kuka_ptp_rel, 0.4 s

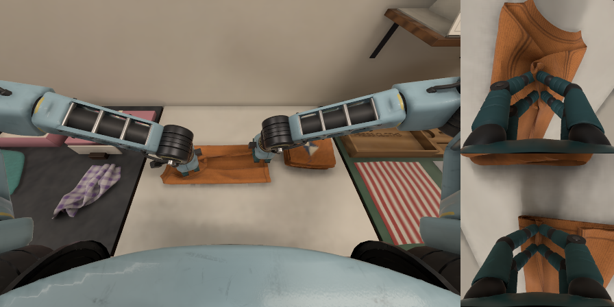R joints 107 36 -123 124 -116 63 94, 441 -109 30, 38 1 -93, -93 -2 -38, 0, tips 18 -5 132, 19 10 131, -19 8 131, -19 -6 132. L joints 110 39 -124 134 -112 73 117, 387 143 38, 32 12 -94, 89 31 34, 0, tips 19 5 129, 19 -8 130, -19 -3 131, -19 13 131. Torso joints 627. Base. Head 0 57. Camera 123 0 514, 54 0 -84, 0 -100 0

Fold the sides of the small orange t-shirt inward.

R: PTP_REL {A1 -0.08, A2 0.01, A3 0.81, A4 -1.49, A5 4.71, A6 -0.18, A7 -3.41}
R: GRIP(11.7)
R: SET_thumb({thumb_x -0.1, thumb_y -48.1, thumb_z 24.1})
R: SET_index({index_x 0.0, index_y 51.6, index_z 36.6})
R: SET_middle({middle_x 0.0, middle_y 53.3, middle_z 37.3})
R: SET_ring({ring_x 0.0, ring_y -55.8, ring_z 39.8})
L: PTP_REL {A1 -0.29, A2 0.96, A3 0.76, A4 -0.94, A5 3.13, A6 -1.16, A7 -2.49}
L: GRIP(12.3)
L: SET_thumb({thumb_x 0.0, thumb_y 42.3, thumb_z 21.6})
L: SET_index({index_x 0.0, index_y -52.3, index_z 37.5})
L: SET_middle({middle_x 0.0, middle_y -55.4, middle_z 39.6})
L: SET_ring({ring_x 0.0, ring_y 49.6, ring_z 35.3})
